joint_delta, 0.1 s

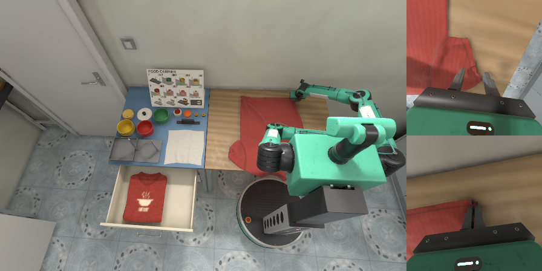R joints 79 9 -123 53 87 -45 54, 763 -98 193, 29 0 -96, 0 -100 0, 4. L joints 46 -13 -92 88 46 -97 100, 304 -226 227, 0 0 -100, 1 -100 0, 44. Torso joints 745. Base. Camera -300 485 1625, 45 7 -89, 6 -100 -5

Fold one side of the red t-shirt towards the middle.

R499499500498500500499501 L494489496493495501504500 B500500500
